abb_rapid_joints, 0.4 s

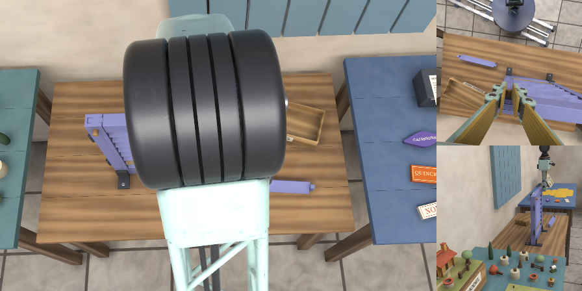R joints 6 28 119 0 34 4, 665 -70 404, 0 0 -100, 18 98 0, 15. Torso joints 209. Camera 215 -14 1428, 36 -8 -93, -22 -98 0
MoveAbsJ [6.1,27.9,118.7,-0.4,33.6,4.4], vmax, fine, tool0;
g_MoveTo 14.6;
Set_torso [209.2];

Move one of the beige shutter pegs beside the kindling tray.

MoveAbsJ [6.0,26.7,121.4,-0.5,32.2,4.6], vmax, fine, tool0;
g_MoveTo 0.0;
